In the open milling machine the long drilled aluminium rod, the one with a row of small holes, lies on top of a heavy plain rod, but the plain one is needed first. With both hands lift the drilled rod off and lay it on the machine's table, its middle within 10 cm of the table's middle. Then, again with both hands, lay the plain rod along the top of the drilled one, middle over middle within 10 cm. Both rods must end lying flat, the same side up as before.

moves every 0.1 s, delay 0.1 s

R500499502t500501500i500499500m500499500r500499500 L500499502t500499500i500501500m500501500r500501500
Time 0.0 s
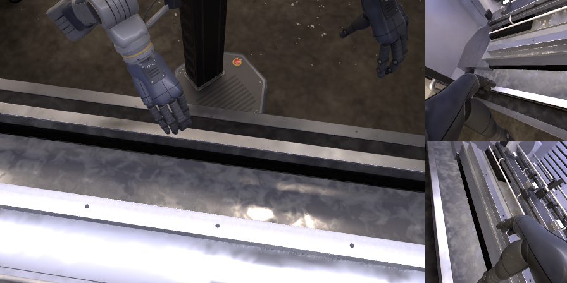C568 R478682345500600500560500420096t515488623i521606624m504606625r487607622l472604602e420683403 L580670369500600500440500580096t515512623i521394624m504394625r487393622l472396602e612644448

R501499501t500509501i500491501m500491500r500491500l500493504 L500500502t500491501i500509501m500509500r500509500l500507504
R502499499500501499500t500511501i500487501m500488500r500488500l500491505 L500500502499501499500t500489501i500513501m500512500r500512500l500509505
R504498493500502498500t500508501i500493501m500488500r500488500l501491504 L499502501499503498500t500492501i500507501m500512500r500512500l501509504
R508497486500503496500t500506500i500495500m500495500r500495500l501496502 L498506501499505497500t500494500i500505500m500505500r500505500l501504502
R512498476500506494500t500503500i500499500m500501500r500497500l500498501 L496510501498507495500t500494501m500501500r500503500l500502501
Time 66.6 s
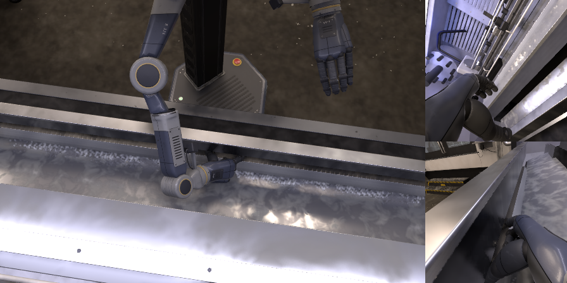C568 R512786352511571569599499486076t520484621i518606624m506543575r490540566l479539560e461712379 L568693368536587466514531594076t515499625i521408626m504407625r488407622l473409609e619660454

R496506495498501502500t488502499
R496506495t489502499
Rt491502500i488493500 L499500499
Rt492502499i487492500
Ri487491500
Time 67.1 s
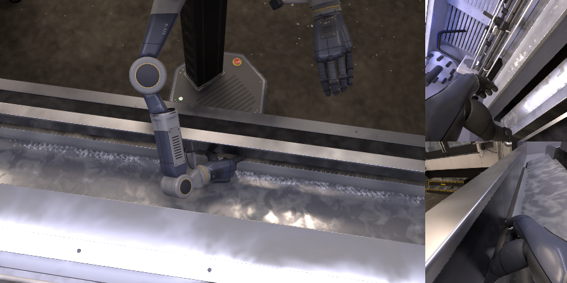C568 R512786352511572569599498487076t521484621i518606624m506543575r490540566l479539560e461712379 L568693368536587466514531594076t515499625i521408626m504407625r488407622l473409609e619660454

Ri487489500
Rt491502500i487488501
Ri487487501
Ri487486501
R495506493496503504500i488485501
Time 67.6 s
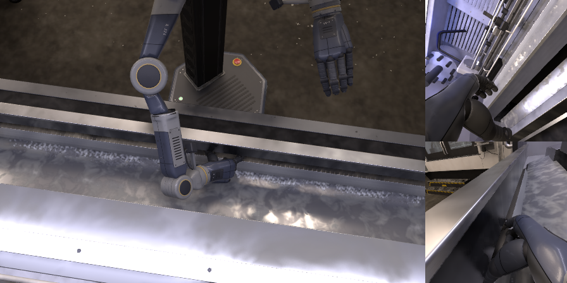C568 R512786352512571569599496487075t521483621i516604624m506543575r490540566l479539560e461712379 L568693368536587466514531594076t515499625i521408626m504407625r488407622l473409609e619659454

R494506490494503504500
R494506490
Rt491503500
hold
hold
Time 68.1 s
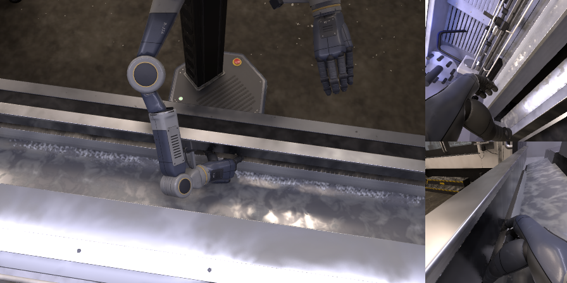C568 R512785351512574566599496487073t521484621i516601625m506543575r490540566l479539560e459712379 L569693368536587466514531594076t515499625i521408626m504407625r488407622l473409609e619660454

hold
Rt492503500i488489500
hold
Rt492503500
Rt491504500
Rt492504501
Rt491505501i487489500
Rt492505501
Rt492506501
hold
Rt496506502
Rt494506502
hold
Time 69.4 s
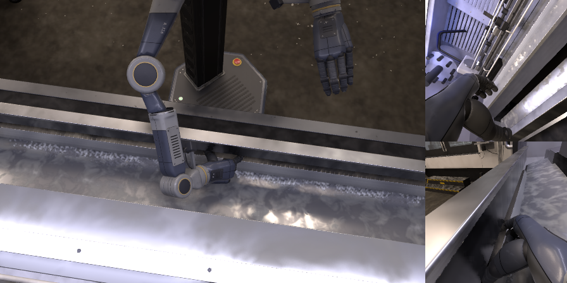C568 R511785351512574566599496487070t521487622i515600625m506543575r490540566l479539560e459711379 L569693368536587466514531594076t515499625i521408626m504407625r488407622l473409609e619660454

Rt492506501
hold
Ri488489500
hold
Rt492505501
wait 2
Rt492506502
Rt493506502
hold
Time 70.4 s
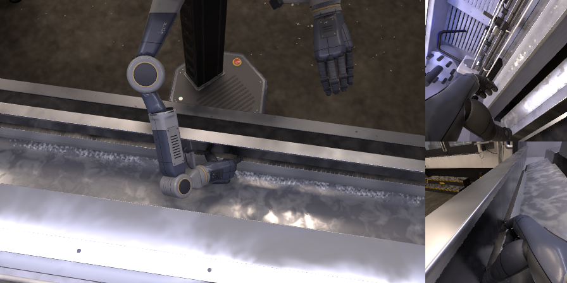C568 R512785351512574566599496487070t521487623i515600625m506543575r490540566l479539560e460711379 L569693368536587466514531594076t515499625i521408626m504407625r488407622l473409609e619660454

Rt494505501
Rt492505501
hold
Rt491504501
Rt491504500i489489500
hold
Rt490503500
hold
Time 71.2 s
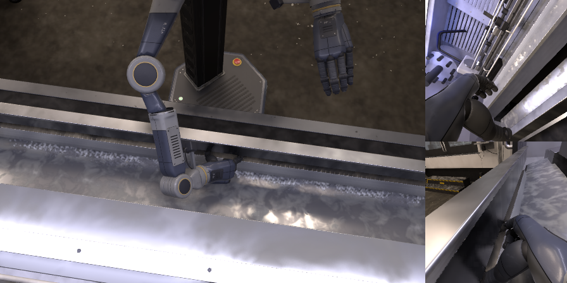C568 R512785351512574566599496487069t521488623i515600625m506543575r490540566l479539560e459711379 L569693368536587466514531594076t515499625i521408626m504407625r488407622l473409609e619660454

Rt490503500
Rt489503500
Ri489490500
R495511495498503505500t489504500
R495513494497502505500
R495515493496501505500t489505500
R495517492496502505500
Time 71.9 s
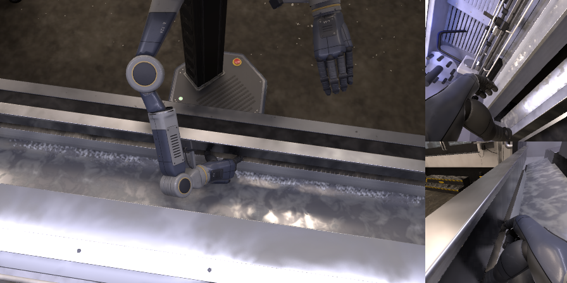C568 R511785350511575565599496488068t522488623i516600625m506543575r490540566l479539560e459711379 L568693368536587466514531594076t515499625i521408626m504407625r488407622l473409609e619659454

R495518492496503505500t488504500
Rt488504500
hold
Ri485489499
hold
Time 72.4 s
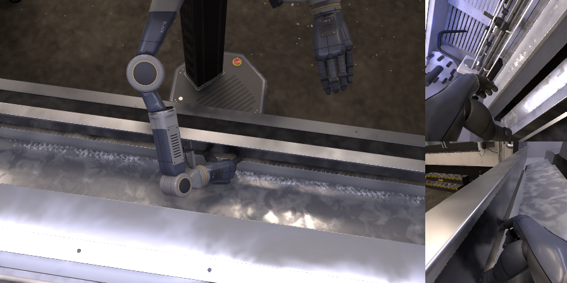C568 R511785350511576564599496488068t526489622i519601625m506543575r490540566l479539560e459711379 L568693368536587466514531594076t515499625i521408626m504407625r488407622l473409609e619660454

R496516494
Rt485504501
hold
Rt484505501
Rt483505500
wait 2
Rt480505500
hold
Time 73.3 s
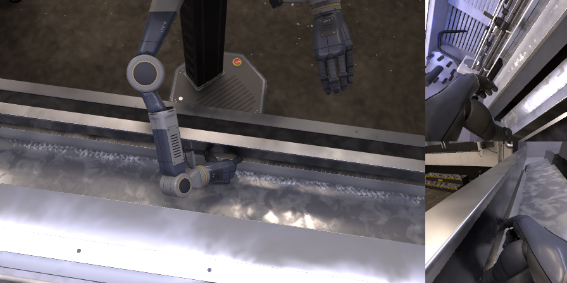C568 R511785350511576564599496487069t525488623i519600625m506543575r490540566l479539560e460711379 L568692368536587466514532594076t515499625i521408626m504407625r488407622l473409609e619660454

hold
Rt483505501
R495516494498502505500t482505500
hold
hold
R496516494t483505500
hold
hold
hold
R496516494
Rt482505500
hold
Rt481505500
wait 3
Rt480505500
hold
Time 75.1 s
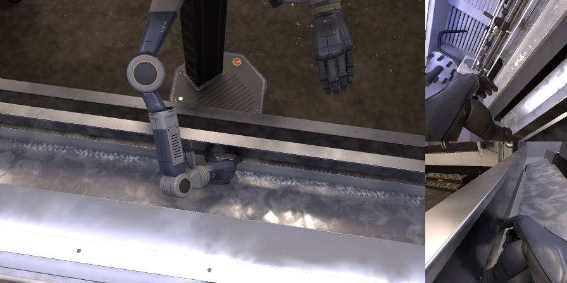C568 R511785350511576564599496487068t525489623i519601625m506543575r490540566l479539560e460711379 L568692368536587466514532594076t515499625i521408626m504407625r488407622l473409609e619660454

R494516494
R491517493497502505500
R486517493496502505500
R481516493495503505500
R476516492494503505500
R473516492494503504500t479499498
R472516492
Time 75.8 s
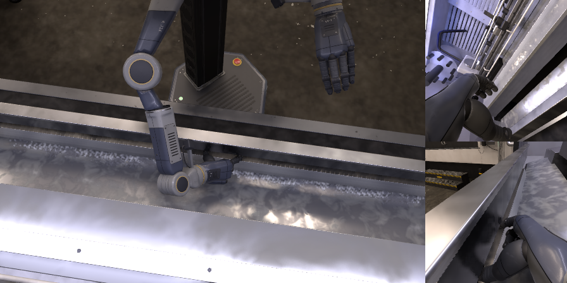C568 R508785349510579561599497488060t528500625i519608623m506543575r490540566l479539560e454710380 L569693368536587466514532594076t515499625i521408626m504407625r488407622l473409609e618660454

R475515493496503504500i483480502
R481516493
Rt475492498
hold
hold
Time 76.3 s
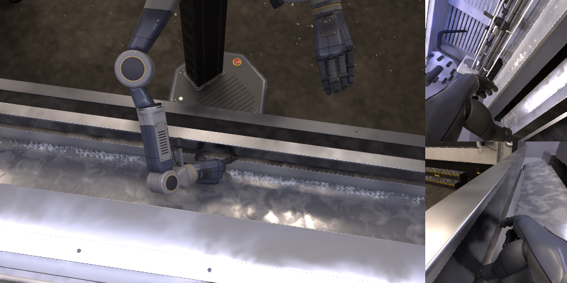C568 R503785349511580559599496487059t529503625i519610622m506543575r490540566l479539560e452710381 L569693368536587466514532594076t515499625i521408626m504407625r488407622l473409609e618660454

Rt474491497
hold
R489516494497502505500
Rt473491497
hold
R488517495t472492497
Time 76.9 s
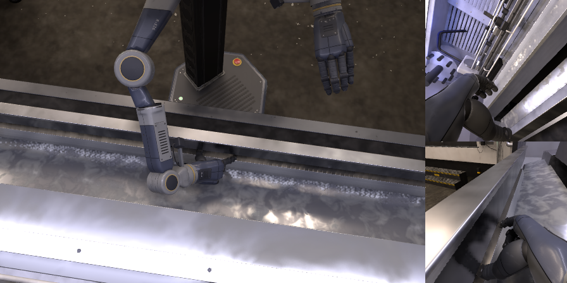C568 R503785349511580559599496487059t529503625i518610622m506543575r490540566l479539560e452710381 L569693368536587466514532594076t515499625i521408626m504407625r488407622l473409609e618660454

Ri483479503
Rt471492497
Rt471492496
Rt470492496i484479502
hold
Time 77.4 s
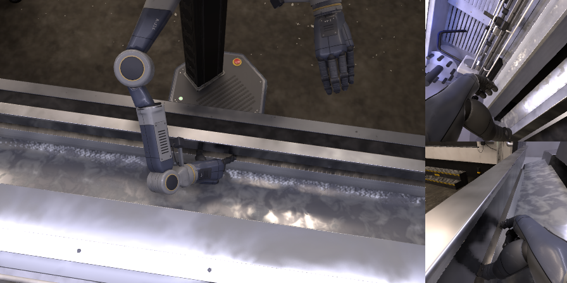C568 R503784349511580559599496487058t527503625i517610622m506543575r490540566l479539560e452710381 L569693368536587466514532594076t515499625i521408626m504407625r488407622l473409609e618660454

Rt471493496
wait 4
Rt471493496
hold
R491516496499502504500
R495511497500502504500e499498499
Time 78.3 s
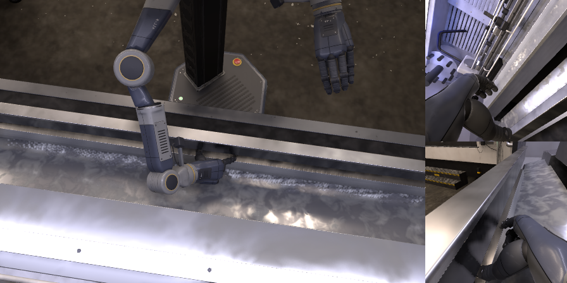C568 R503784349511580559599496487059t526502625i515610622m506543575r490540566l479539560e451710381 L569693368536587466514532594076t515499625i521408626m504407625r488407622l473409609e618660454

R498507498501501504500t472494496
R500504498502501504500t473496496
R502500500502501503500t476498496i492483503
R504497502502501502500i492486501
R507497501501500502500t483501497i493492500 L498500501
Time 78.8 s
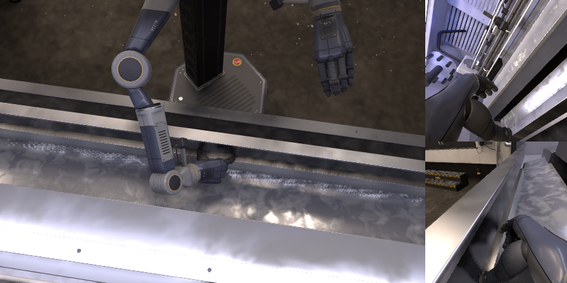C568 R505782350510577563599499485060t511494624i511595626m506543575r490540566l479539560e450708381 L568693367536587466514531594076t515499625i521408626m504407625r488407622l473409609e619660454

R512498499499497502500i498506498
R525499496498494503500t491503499i502513498
R541498495498492505500t505498501i503513497
R548498494498492506500t515494502i504508499
R548498494498491507500t516493501
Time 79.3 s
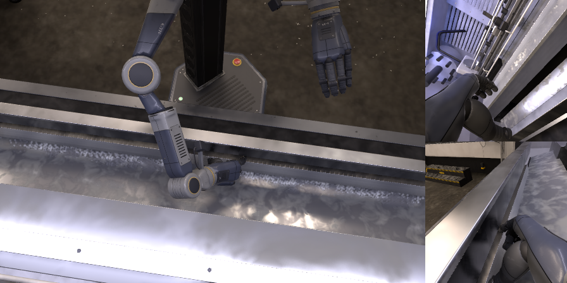C568 R519781347499578563600506494065t501494622i513603624m506543575r490540566l479539560e467706374 L568693367537587466514531594076t515499625i521408626m504407625r488407622l473409609e619659454

R538498495498493506500t511496501
R524498498498496503500 L500499502
R511498500499498501500
Rt501500500
hold
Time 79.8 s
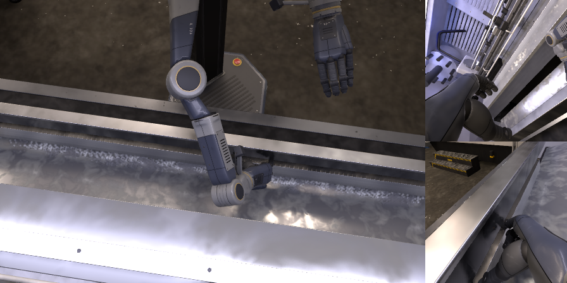C568 R533781344487578561599514503071t514488623i515606624m506543575r490540566l479539560e486705373 L568693367536587466514531594076t515499625i521408626m504407625r488407622l473409609e618659454

hold
R500500503
hold
hold
L500500502
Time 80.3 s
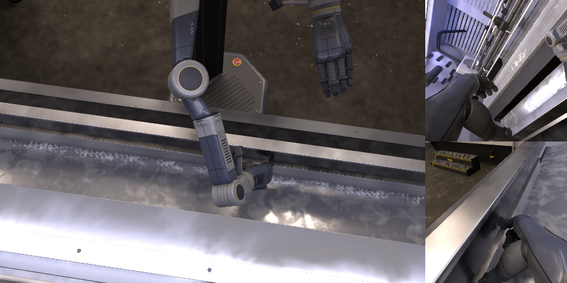C568 R533781344487579561599513503071t515488623i515606624m506543575r490540566l479539560e486706373 L568693367536587466514531594076t515499625i521408626m504407625r488407622l473409609e619659454

hold
hold
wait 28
R496498503
R490498504
R480499505e477495498
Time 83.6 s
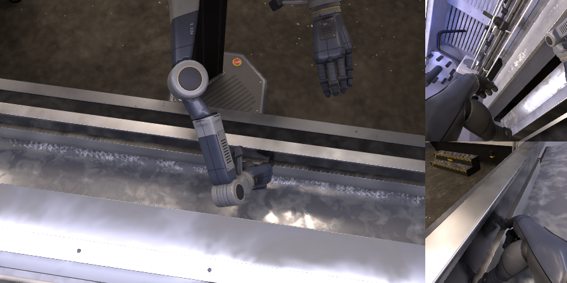C568 R532781345487579561599513503071t515488623i515606624m506543575r490540566l479539560e482705372 L568693367536587466514531594076t515499625i521408626m504407625r488407622l473409609e619659454

R472499506e470494499
R468499507500500501500e470497502
R469499507e474498503
R478499506
R488499504
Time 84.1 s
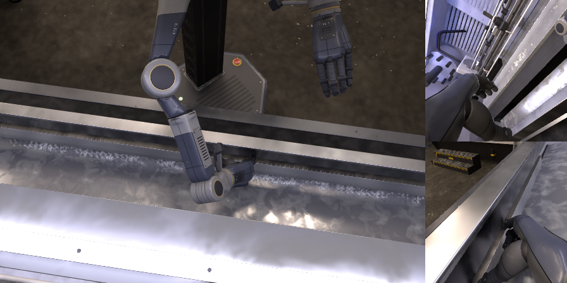C568 R517781347487579560599514503071t515488623i515606624m506543575r490540566l479539560e466703373 L568693367536587466514531594076t515499625i521408626m504407625r488407622l473409609e619659454

R495499503
R499498502
hold
hold
hold
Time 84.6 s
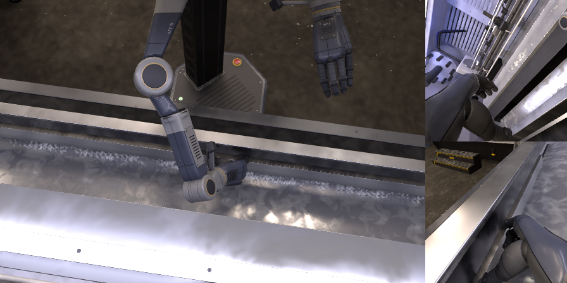C568 R515781347487578561599514503071t515488623i515606624m506543575r490540566l479539560e465703373 L568693367536587466514531594076t515499625i521408626m504407625r488407622l473409609e619660454

hold
hold
R501501500500501502500
R501503499500503504500
R500504499499503505500
R499505498499503505500
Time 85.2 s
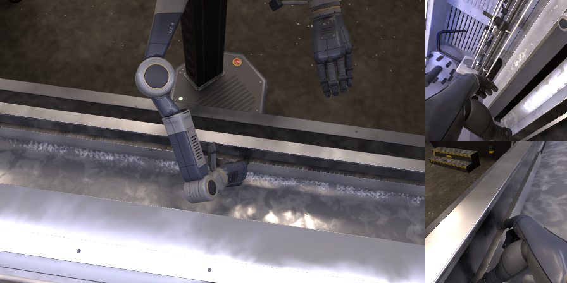C568 R515781346486578561598518500071t515488623i518605624m506543575r490540566l479539560e466703373 L568693367536587466514531594076t515499625i521408626m504407625r488407622l473409609e619659454

R499507498500503506500 L500500501
R499509498499503506500
R499509499499502505500i492500499
Ri489501499
Ri488501499
